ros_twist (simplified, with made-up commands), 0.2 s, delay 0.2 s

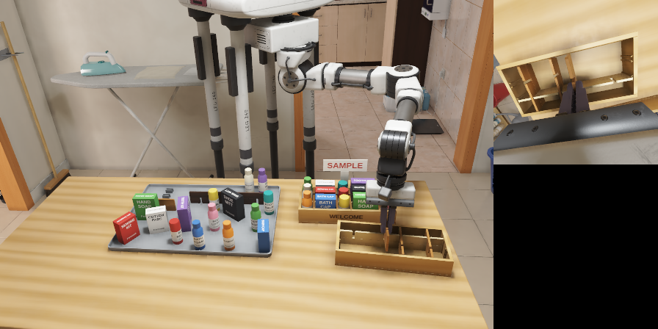R 811 -161 81, 10 -10 -99, -71 -71 0, 4. Base. Camera 1364 -863 759, -76 43 -49, 53 85 -7

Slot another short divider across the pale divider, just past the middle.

twist: {linear: {x: 0.005, y: -0.006, z: -0.018}, angular: {x: 0.13, y: 0.17, z: 0.00}}
gripper: {position: 0.000}
cmd_vel: {linear: {x: 0.000, y: 0.000}, angular: {z: 0.00}}
